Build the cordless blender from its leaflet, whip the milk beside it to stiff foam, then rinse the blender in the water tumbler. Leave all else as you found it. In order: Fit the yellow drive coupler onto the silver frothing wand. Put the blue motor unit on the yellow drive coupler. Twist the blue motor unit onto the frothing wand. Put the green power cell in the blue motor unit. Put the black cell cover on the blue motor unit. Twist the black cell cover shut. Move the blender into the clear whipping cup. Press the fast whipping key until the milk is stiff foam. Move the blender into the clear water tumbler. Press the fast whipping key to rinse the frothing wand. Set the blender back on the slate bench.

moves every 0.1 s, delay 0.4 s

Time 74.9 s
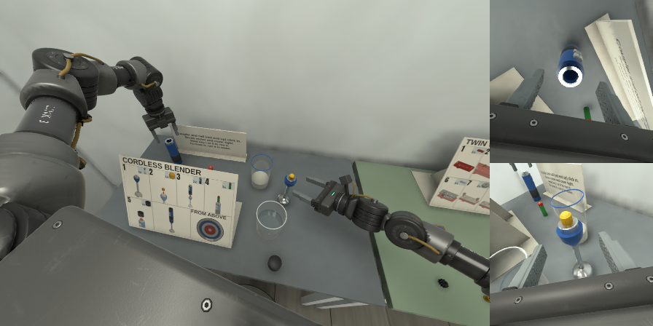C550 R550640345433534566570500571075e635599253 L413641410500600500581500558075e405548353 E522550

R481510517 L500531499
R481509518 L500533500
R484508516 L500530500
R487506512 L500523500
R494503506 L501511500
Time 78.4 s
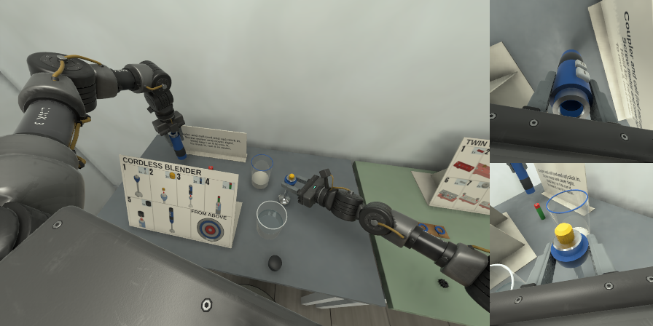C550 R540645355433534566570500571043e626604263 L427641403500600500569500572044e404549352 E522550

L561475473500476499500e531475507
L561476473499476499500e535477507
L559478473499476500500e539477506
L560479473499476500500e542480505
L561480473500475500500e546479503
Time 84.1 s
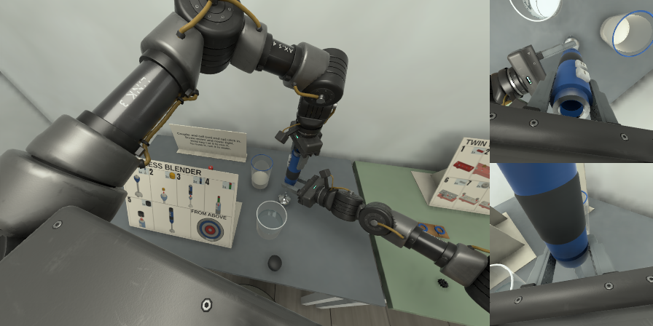C550 R540645355433534566570500571043e626604263 L543616353501600500487500599044e485522344 E522550

L500501501501558500500e502498498
L500501501501558500500e501500500
L500501501501558500500e500501501
L499501501501558500500e500501501
L499501500501558500500e500501500
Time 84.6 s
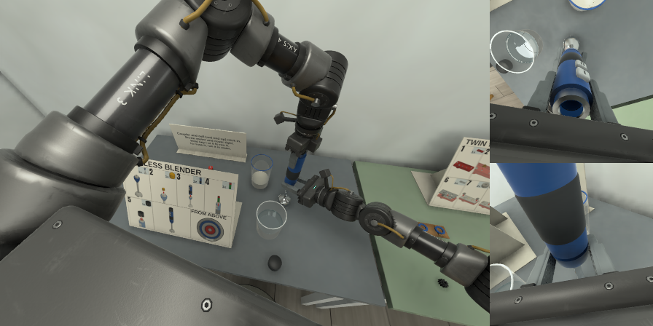C550 R540645355433534566570500571043e626604263 L543616352500600500578500563044e487516340 E522550

L500501501501558500500e500501500
L500501501501558500500e501501500
L500501501500558500500e501500500
L500501500501558500500e500500500
L500501500501558500500e500501500
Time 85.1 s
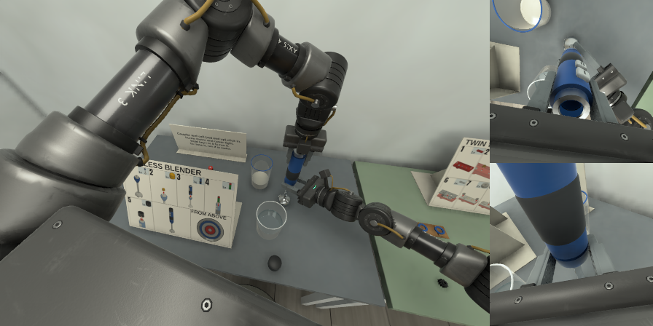C550 R540645355433534566570500571043e626604263 L543616352500600500594500467044e487516340 E522550

L500501500500558500500
L500501501500558500500e500500500
L499501501500558500500e499502502
L499501500500558500500
L499501501500558500500e500501500
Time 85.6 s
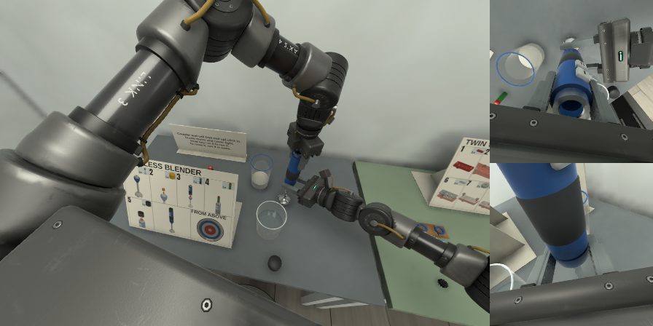C550 R540645355433534566570500571043e626604263 L543616352500600500522500403044e488516340 E522550

L500501500501558500500e499504502
L500501500500558500500
L500501501500554500500
L500501500500535500500
L500501500501515500500
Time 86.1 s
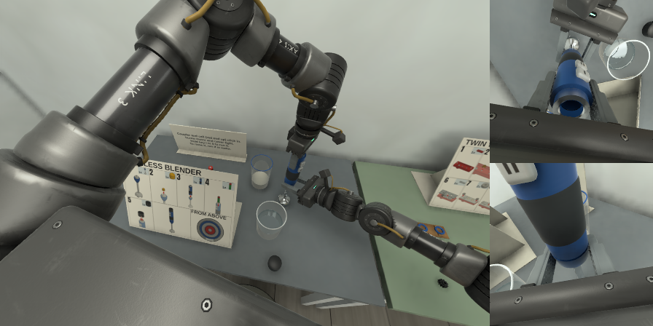C550 R540645355433534566570500571043e626604263 L543616352500600500429500430044e488516340 E522550

hold
L499501501500500500500
hold
L500499500500500500500
hold
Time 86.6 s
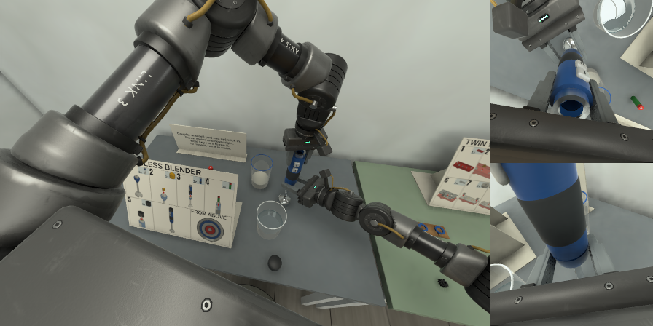C550 R540645355433534566570500571043e626604263 L543616352500600500400500494044e489514339 E522550

hold
hold
L500499500500500500500
hold
hold
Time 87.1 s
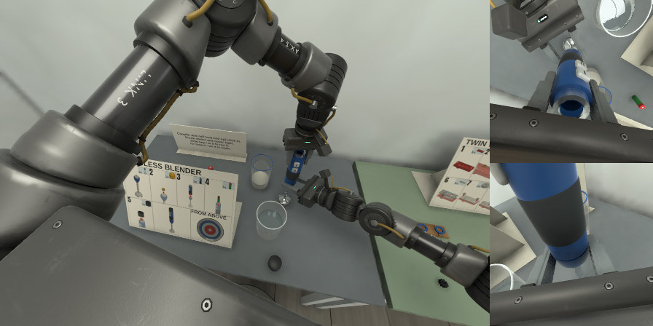C550 R540645355433534566570500571043e626604263 L543616352500600500400500495044e489514338 E522550

hold
L500500500500500500522
hold
hold
L499500499
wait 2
L500500500500494500500
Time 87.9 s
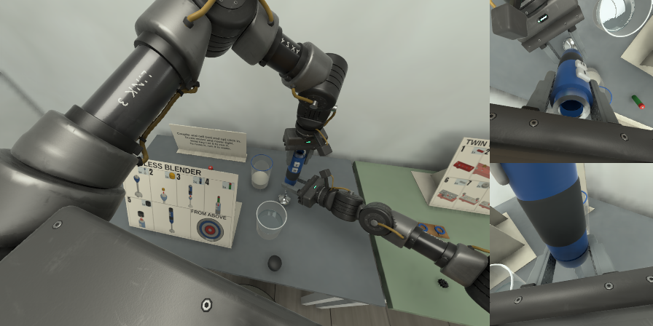C550 R540645355433534566570500571043e626604263 L543616352500600500400500495052e489514338 E522550

L500501501500472500500
L499501501500450500500
L499501501500439500500
L500501500500437500500
L500501500500437500500
